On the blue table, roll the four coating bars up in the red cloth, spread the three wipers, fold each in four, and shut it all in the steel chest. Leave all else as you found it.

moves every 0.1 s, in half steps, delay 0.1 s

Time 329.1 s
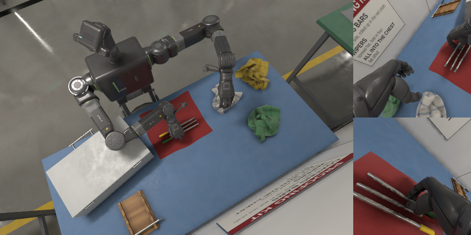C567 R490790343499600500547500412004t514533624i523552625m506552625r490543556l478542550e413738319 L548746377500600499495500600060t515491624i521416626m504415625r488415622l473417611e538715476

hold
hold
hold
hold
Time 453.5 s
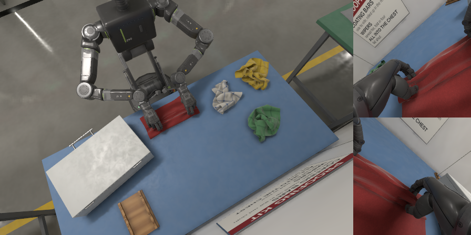C567 R457789359512597478546475415033t515524624i524576625m506569624r490540566l479539559e360744396 L504789382511597479454523586022t515470624i524433625m506433625r490460564l479460558e531741479

R496504507494500498500t501518496i499490498m500494499r500500497 L495504509493500496500t500497500i500501500m500502500
R496504507494500498500t502524492i498485497m500490497r500500497l501500497e494502500 L495502509493500496500t501492498i500504499m500504498r500500499l500500499
R493504508493500496500t502522492i499485497m499490497r500500497e493502502 L496502510491500495500t502485495i499508498m500507497r500500497l501500497e503504505
R493504508493500496500t502515494r500500497l501501498 L498502509490500494500t502480493i499511497m500510496
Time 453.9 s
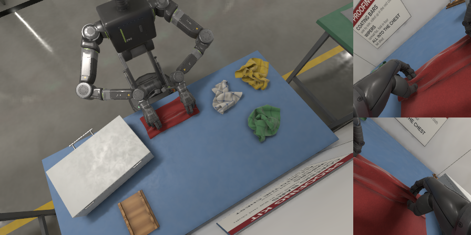C567 R457789360515595474545470416003t517545619i523564624m506562622r490540562l479539556e359745396 L503790383514596474455529584009t516462622i523438624m506437624r490460564l479460558e532743481

R495506506493502496500t501508498i500493499m500494499r500500497l500500498 L499500507490500494500t502481492i499510497m499510496r500500497l501499498
R496506507493502496500t500502501i500495499r500500497l500500498 L496502507490500494500i499507498m499507498r500500497l500500498
R495504506494500498500t499498502i500496499m500497500l500500498 Lt501491496l500500498
Rt499495503i500497500m500498500r500501498l500501498 Lt501493498i499505499m500504499r500500497l500500498
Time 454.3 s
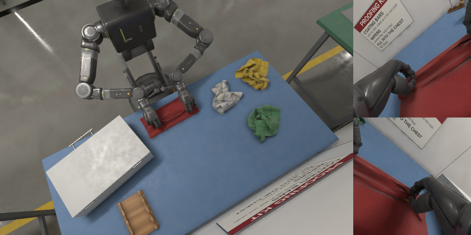C567 R456789361517593468544464418000t517548619i523563624m506560623r491540559l479540553e357746397 L503790384517593468456537582000t516453620i523442624m505443623r491460560l479460555e532744482

R499506502t499493503i500498500m500499500l500501498 Lt501496499i499504499m500503499l500499498
Rt499492504i500500501m500500501r499501499 Lt500499500i500503499m500502500r500499497l500499498
Rt499493503r499502499l500501500 Lt500502502i500502500m500501501l500499498
Rt499495502i500501500m500500501r499501501l500500501 Lt500504502i500501500m501500501r499499499l500499498
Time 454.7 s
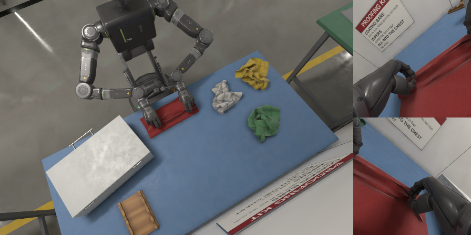C567 R456789361517593468544464418007t516539623i523563625m506560624r490542557l478541552e357746397 L503790384517593468456537582000t516455621i523442624m506442624r491459557l478459552e532744482

Rr500500503l500500502 L499500502498500499500t500505502i500499501m501499501r499498500
Rt499498501r500499503l501499503 Ll500500501
Rr500499503l501499503 Lt499503501r500500502l501501502
Rt500498501i500500501m500501501r500499503l501499503 Lt499503501r500501503l501501503
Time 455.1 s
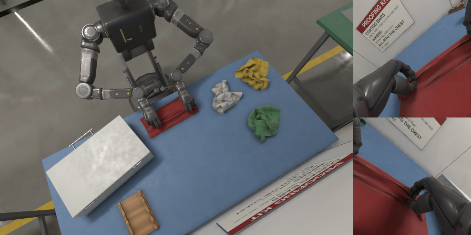C567 R456789361517593468544464418011t515536624i523563625m506560625r490541561l479540555e357746397 L503790384518593467456538582003t516459623i523441625m507441624r490458558l478459552e532744482

Li500499500r500501504l501501503
Rr500500502l500500502 Lt500502501m500499501l500501503
Rm500499500 Lt500502501r500500503
Rr500500501 Ll500501502
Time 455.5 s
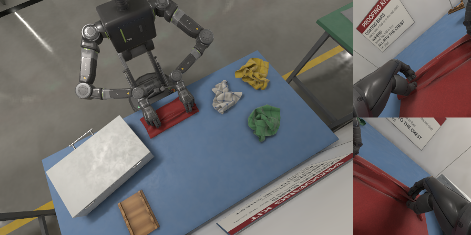C567 R456789361518593468544463418012t515535624i523564625m506561625r490541563l479540557e357746397 L503790384518593467456537582005t515460624i523441625m507441625r490459562l478460556e532744482

Rr500500501
Rl500500501 Lr500501501
Lr500501501l501500501
R496504502503500503500m500501500 L500500503505500504500t500503501
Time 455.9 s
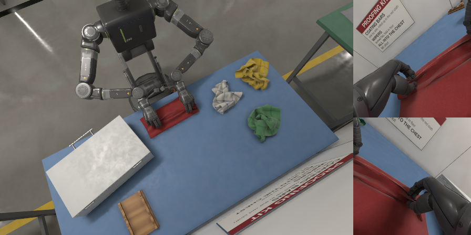C567 R456789361518593468544463418012t515535624i523564626m506560625r490541564l478540558e357746397 L503790384518593467456537582005t515460624i523441625m507440625r490460564l479461558e532744482

R496504502507500504500t500499500i500498500m500501500r500500501 L500498503513500509500t500504501r500500501l500500501
R496504502510502506500t500493500i500502500m500505500l501500501 L500498503518500510500t500510501i501495501m500495500r500500502l500500502
R497504503510502506500t500494500i500501500m500503500r500500501 L499498502515500507500t500508501i501497501m500497500
R497504503508500507500t500494500i500502500m500505500 L499500502512500505500t500510500i500495500m500496500
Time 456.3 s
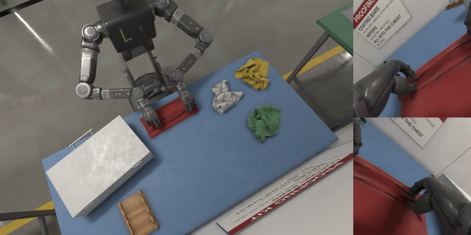C567 R456789361515595473545469416020t515530624i524566626m506564625r490541565l479539559e358745397 L502790385513596476455527585012t515465624i524438625m507437625r490460566l479461560e532742481

R496504505509500505500m500502500 L497500503509500505500t500509500i500496500
R496506505509500505500t500495500i500504499m500505500 L499500504507500504500t500513500i500493500m500496500
Rt500498500i500502499m500502500r500499501 L500500503507500504500t500511501i500494501m500496500
R496506505506500505500t500495500i500504499m500505500 L500500503506500502500t500514501i500491500m500494500
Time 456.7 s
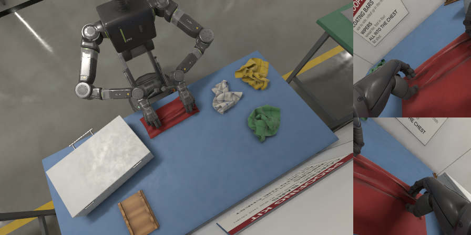C567 R456789362513596477546473415029t515525624i524570625m506568625r490541566l479540559e358744396 L502789385510598482454520586025t515473623i524433625m507433625r490460566l479461560e532741480

R496504505506500505500t500499500i500502500m500503500 L500502503506498502500t499510501m500497500
R497504503506500505500t500494500i500506500m500508500 L499502504t500514500i500489500m500494500
R497504503505500504500t500498500i500501501m500504501 L499502504504500501500t500511500i500493500m500497500
R496504505506500502500t500494500i500505500m500508501 L498502506504500501500t500514500i500495500m500493500
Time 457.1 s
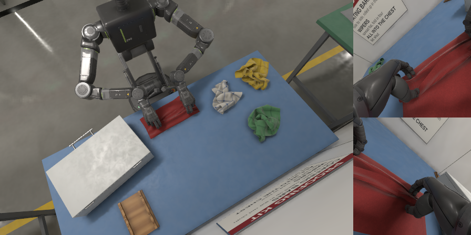C567 R455789362511597480546477414038t515522624i524576625m506574625r490540566l479540559e359743396 L502789385508599485453517587043t515483623i523422625m507428625r490460566l479461560e532740479

Rt500497500i499501500m500505501 L498502506503500503500i500501500
R496504505505500504500t500494500i499504500m500509501 L498504506502500501500t500510500i500500501m499492500
R496504505505500504500t500497500i500501500m500505501 L499504507502500501500t500509500i500499500m499492500
Rt500493500i500504500m500507500 L499504507503500500500t500507501i500498500m500496500
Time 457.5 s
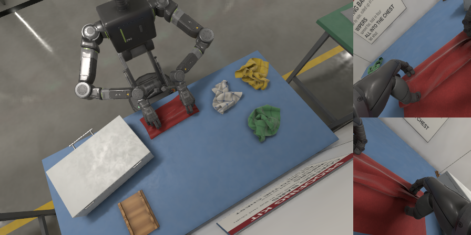C567 R455789363510598482547480414047t515518624i523581625m506580625r490540566l479540559e359743396 L501789386507599487453514587055t515491623i524421626m506419625r490460566l479461560e532740479

R496504505504502501500i500501500m500505500 L499504507503500500500t500509500i500501500m501500500
R496502507t500491500i500503500m500507500 L496504507t500503500i500501500m500502500
R496502507503500503500i500501500m500504501 L496504507502500501500t500498500i500495500m500498500
R496504507503500503500t501490500i500503500m500505501
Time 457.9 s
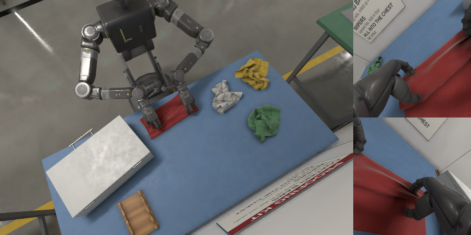C567 R454789364509598484546481413057t515513624i524584625m506585625r490540566l479540559e359743396 L501789387506599489453512587058t515492624i523420625m506418625r490460566l479461560e532740479

R495504506503500503500i500500501 L499502507t500497501i500496500m500498500
R495504506504500501500t500489500i500501500m500505500 L499502507500500500500t500501501i500497500m500496500e503494503
R496504505503500503500i500499500 L499502507t500500501i501500500m500499500
R498504506503500503500t500491499i500501499m500504500 Lt500507500i500496500m500496500
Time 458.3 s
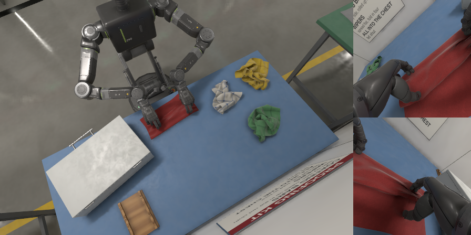C567 R454789364508599485547483413066t515506624i524586625m506589625r490540566l479540559e359742396 L500789388505599490453511587058t515488625i524415625m506415625r490460566l479461560e532739480

R496504507t500492499i500502500m500504500 L499502507501500498500t499505500i500501500m500501500
R496504507504500501500t500491499i500503500 L499502507t499511499i500496500m500496500
R496504507t500493500i500504501m500503501 L496502507500500500500t499508500i500501500m500500501
R496504507i500503500 L498502506t500513499i500495500m500494500
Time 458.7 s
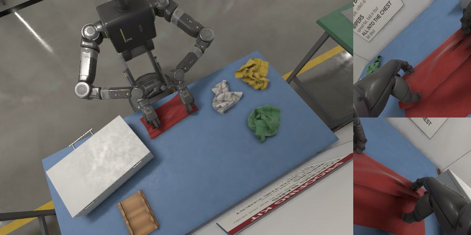C567 R454789365508599487547485413078t515498624i524590625m506593625r490540566l479540559e359742396 L500789389505599491453510588066t515494624i524413625m506412625r490460566l479461560e532739480

R498504506503500503500t500499500i499500500m500503501 L499502507502500501500t500508499i500499500m500499500
R496504505t500504500i500501499m500498500 L499502507t500512499i500494500m500493500
R496504505t500506501i500499500r500500499 L499502507t500507499i500497500m500496500
R495504506i500500501 Lt500508499i500493500m500491500
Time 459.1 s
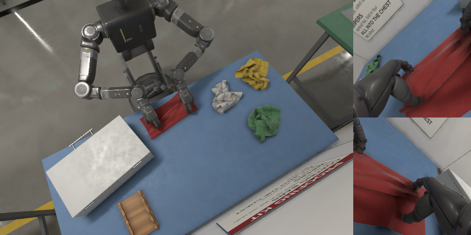C567 R453789366507599487547485413077t516500624i524591625m506594625r490540566l479540559e358742396 L499789390504600492453509588082t515505624i524408626m506408625r490460566l479461560e533739480

R496504507503500503500i500501500 L499500504t500504500m500493500
Rt499497500i500504500m500501500 L498500506t500505499i499492499m500491499
R498504506t499498500i500502500m500501500 L498500506502500501500t501503500i500497500m500492500
Rt500494499i500505500m500504500 L498500506t501503500i500498500m500492500
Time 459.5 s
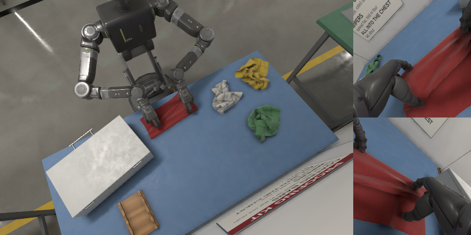C567 R453789367506599488547486413078t515501625i523594625m506595625r490540566l479540559e358742396 L499790391504600492453509588095t515510623i524400625m506400625r490460566l479461560e533739480

R495504506503500503500t500496500i501503500m500501501 L499500504t500498501
R495504506t500492499i501506499m500505500 L498500506t500497501i500498500m499495500
R495502506i501506499 L498500506
Rt500498500
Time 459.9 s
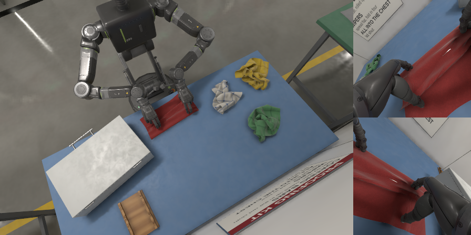C567 R452789367506599488547487413091t515494624i524600625m506599625r490540566l479540559e358742396 L499790392504600492453509588096t515509624i524398625m506394625r490460566l479461560e533739481

R497502503503500500500t500501500i500502500 Lt500498501i500502501m500499500
Ri499499501m500501501 Lt500494501i500505501m500504500r500500499l500500499
Ri499498501 Lt500491502i500506501m500506501r500500497l501500497
Ri500497501m500500501 Lt500492502i500505501
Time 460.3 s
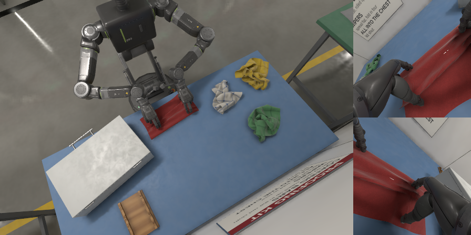C567 R452789368506599489547487413091t515495624i524601625m506601625r490540566l479540559e358742396 L499790392504600492453509588090t515504625i524401626m506397625r490460565l479461559e533739481

Lt500496500i500503500r500500497l501499497
Ri500498500m500499500 Lt500499500r500500497l500500497
Rm500499500 Lt500501500i500501500m500499500r500500497l500500498
Ri500500499m500499500 Lr500499498l500499499
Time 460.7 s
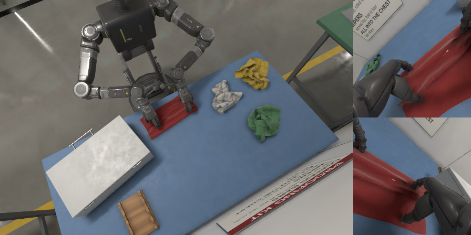C567 R452789368506599489547487413089t515495624i524598626m506600625r490540566l479540559e358742396 L499790392504600492453509588085t515501626i524402626m506400626r490460561l479461555e533739481

Rm500499500 Lt500502499r500499500l500499500
Ri500501500 Lr500499501l500500501
Lt500502499r500500502l500501502
Rm500499500 Lr500500502
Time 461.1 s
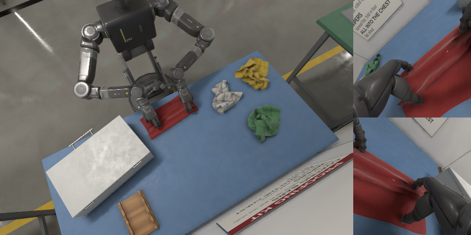C567 R452789368506599489547487413089t515495624i524599625m506600625r490540566l479540559e358742396 L499790392504600492453508588087t515503625i524402626m506399626r490459561l478460556e533739481

Rm500498501 Lr500500502l500500502
Lt500501500
Li500500499r500500502
R499492502 L499490502t500501500
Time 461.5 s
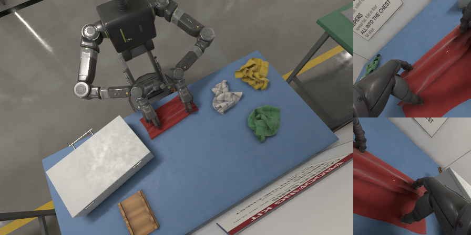C567 R452789368506599489547487413089t515495624i524599626m506599625r490540566l479540559e358742396 L499790392504600492453509588088t515504625i524402626m506399626r490459564l478460558e533739481

R499480502i500501500 L499478502m500499499l501500501
R500472506496496499500t500494499i500504499m500506500e494484495 L495468503494504498500t500502499i500499500m500498499
R501472511490492494500t500493499i500506499m500508500 L489470506487508494500t500504499i500495500m500497499r500501501
R500474516487488491500m500507499 L485474508481512491500t500507499i500494500m500496500l500500501
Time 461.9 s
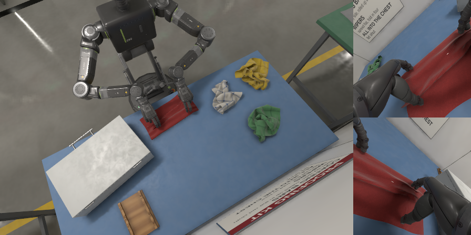C567 R452785368508599486549484414096t515490623i524603625m506603626r490540566l479540559e356740395 L498785392505599488455513589093t515506624i524400625m506397625r490459565l479460558e534738482

R500476516485486490500i500503500 L483478507481512491500t500506499m500496500r500500501
R501478514484486491500 L483478507481514491500i500497499
R501480514484488491500 L485480505481514491500
R501484511488492492500 L489486504485508493500
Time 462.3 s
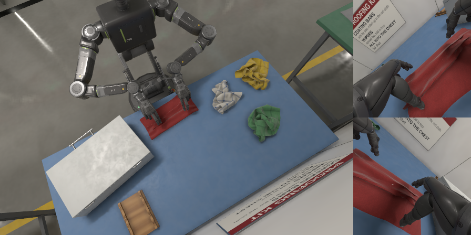C567 R453780371516596477555472422096t515488623i524604625m506606625r490540566l479540559e352740396 L495781392510596474465528590096t515512623i524397625m506394625r490460566l479460559e536739485

L495492503493504496500
Li500497499
hold
hold
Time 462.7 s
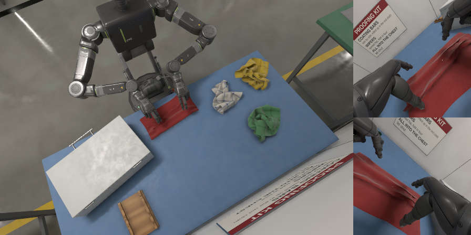C567 R453780371518595475556469423096t515488623i524604625m506606625r490540566l479540559e351741397 L494780392511595471467531589096t515512623i524396625m506393625r490460566l479460559e536739486

Lt502499500i500497499
Lt524485503i500494498m500495500r499500502
Lt552456494i502478488m500483497r499498524l500502508
Lt556427475i502471481m499466487r495465552l495489534
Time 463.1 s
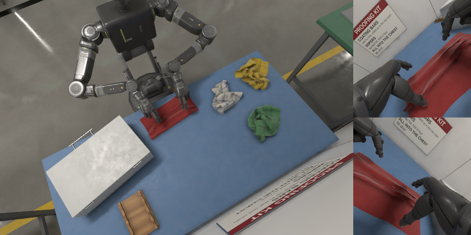C567 R453780371518595475556469423096t515488623i524604625m506606625r490540566l479540559e351741397 L494780392511595471467531589094t543496625i524388622m506386625r490461573l479461561e536739486

Lt527413457i502472479m498468484r493411538l486451543
Lt489426457i502480482m499478485r494406507l478422518
Lt477457474m499489491r497435479l484434493
L499498502t484484491m500494495l495465482
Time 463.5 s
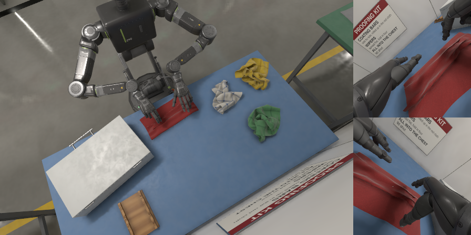C567 R453780371518595475556469423096t515488623i524604625m506606625r490540566l479540559e351741397 L494780392511595471467531589030t563401577i526361602m505352607r483364606l459390596e536739486

Lt492495498m500496496r500491492l501489490e500494497
Rt502501500i500503499 Lm500497497l502495495
Rt523511502i500509496m500505500r500500502 Li500497496
Rt551543495i501520490m499515497r499503523l500498508
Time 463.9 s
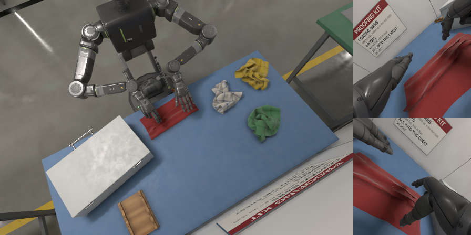C567 R453780371518595475556469423096t522491624i524607624m506608625r490540566l479540559e351741397 L494780392511595471467531589028t555396575i526360601m504347602r483355598l460377585e536738486

Rt557572476i503532479m499529490r495535552l495511534 Lt500500499
Rt529588458i503529478m498537481r493588539l485548543
Rt492574458m499525485r494596507l477578517
Rt479544474m499512490r497562483l484566493
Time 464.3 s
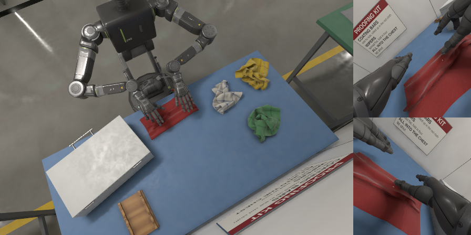C567 R453780371518595475556469423043t575584586i526637604m505647609r483619616l464585605e351741397 L494780392511595471467531589028t555396574i526360601m504347602r483355598l460377585e536738486

Rt482519489i500505495m500507493l496535482
Rt490507497m500505495r500509491l502511491
R499506504498498499500l502505495 L497506503
R499532507495494496500i500503496 L492534506493504499500
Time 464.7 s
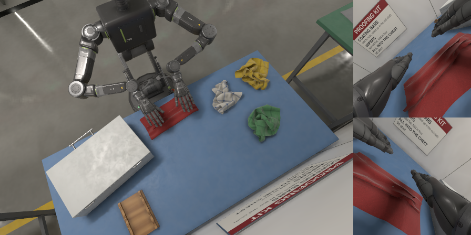C567 R453780371519595475556469424029t557603575i526642600m505653602r483644599l460621587e350741397 L494780392511595471467531589028t555396574i526360601m504347602r483355598l460377585e536738486

R498558511492490493500i500503496 L485560511489510498500
R497570513489488491500t501500500e480538520 L483572517487512497500
R497572516489488491500i501503496e482538521 L484570515487512497500e495542524
R498572514491488489500e485542524 L483572514486512498500e490542523
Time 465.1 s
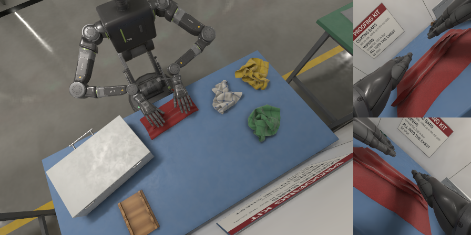C567 R453793373526592470560461430029t557603575i526642599m505653602r483645598l460622585e347748401 L491794394510592462474539588028t555396574i526360601m504347602r483355598l460377585e535747490

R500564513492490491500t501500500e489540525 L484564513489510498500
R498544509t499500500i500502498 L489544509493506499500
R500522506 L495522503
R502510501t497501500i500502497 L500514500
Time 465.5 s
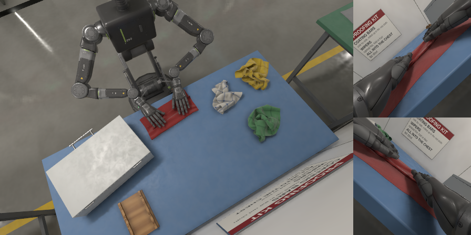C567 R453803375531590468561456434030t557603575i527644597m505653602r483645598l460622585e345754404 L489803396509590457479544587028t555396574i526360601m504347602r483355598l460377585e534753493

R502510501t500501500i500502497 L502510501
R499510502t500501500i500500499 L500510503i501497496
R499510502t501500500i500499501 L500512503i501496495
Li500498497
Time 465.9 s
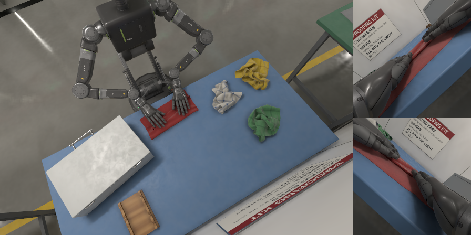C567 R453805375531590468561455434031t556604574i527644596m505654601r483646596l460622585e346756405 L489806396509589456479545587030t555396574i527356597m504347602r483355598l460377585e533755494

Rt501500500 Li500499498
Rt501500500m500498502r499498503 Li500500498
Rr499497503 Li500503502
Rm499498503r499497504 Li501500498
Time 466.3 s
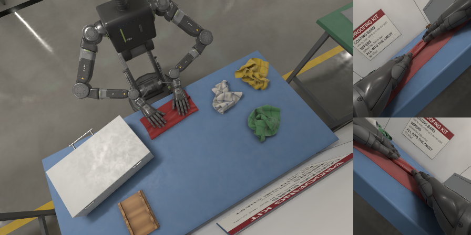C567 R453805375531589468561455435031t557603574i527644596m505654600r482646596l460623585e346756405 L489806395509589456479545587030t555396574i526356597m504346601r483355597l460377585e533755494

Rt498501500r500497504 L500502500i500503501
R503504497r500497504 L504504495i501499496
R504504493m500497503r500496504 L508502488i501499495
R505504488t501500500r500497503 L509502484i501499497
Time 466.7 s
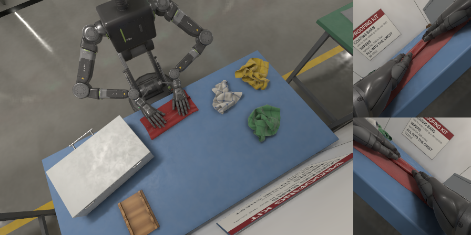C567 R454805374531589467561455435030t556604574i527644597m504654601r482646596l460623585e346756405 L489806394509589456479545587031t555396574i527356593m504346601r483354597l460377585e533755493

R505504488r500496504 L510500482i500500501r500501501
R506506487t499500500 L510500482i499501504
R506504487m500497504 L509500484i499502505r500502501
R505504488 L509500484i499502503m500502503
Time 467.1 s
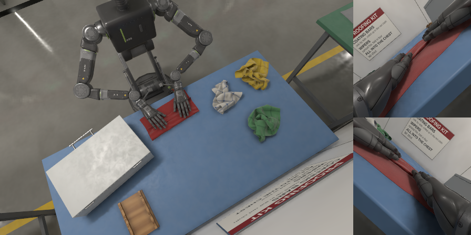C567 R455805371532589467561455435030t555604574i527644597m505654601r483646596l460623585e348756404 L491806391509589456479545587031t555396574i527355595m504345600r483355597l460377585e532754492

R505506488m499496504r499496504 L509502484
R505506488r499496505 L510502482
R505506488m499497504 L510502482m500503503r499501502e497490485
R503506487m500497504r500495505 L509502484i500501502
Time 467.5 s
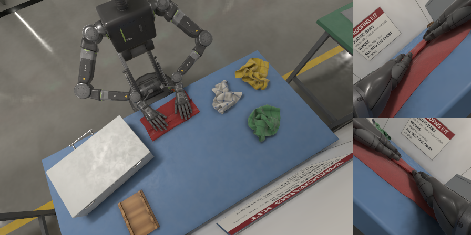C567 R457805369532589467561454435030t555604574i527644597m504653602r482646597l460623585e349756404 L493806387509589456479545587030t555396574i526356596m504346602r482355597l460377585e531754490

R503506487 L509502484
R505506488 L509502484
R505506488m499497503 L510502482t500500501r501500500
R506508487m499498503 L510502482
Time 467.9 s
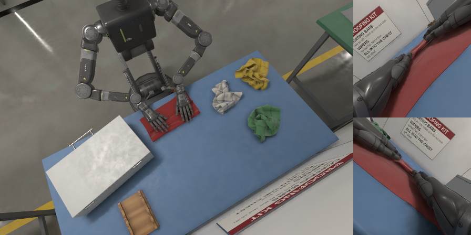C567 R458805367532589467561454435030t555604574i527644597m505654601r482644598l460623585e350755403 L495806384509589456479545587029t555396573i527355595m504348604r482356598l460377585e531753488

R506506487m499497503 L510502482i500503503m500499499
R506506487m499496504e511490491 L510504482i501502502
R503506487r499495506 L510504482i500503503
R503506487 L509504484m500499499
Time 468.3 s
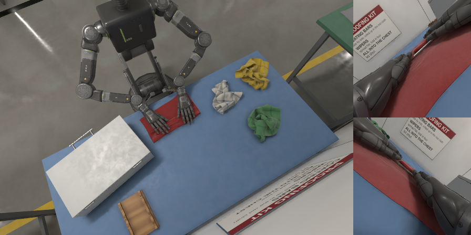C567 R460805364532589467561454435030t555604574i527644597m504653602r483645597l460623585e352755402 L497806380509589456479545587028t555395573i527357598m504347603r483356598l460377585e530753486

R503508487 L509502484t500501502i500500499
R505508488 L509502484i500498498
R505506488 L509504484t500502503
R505506488 L509504484t502502503
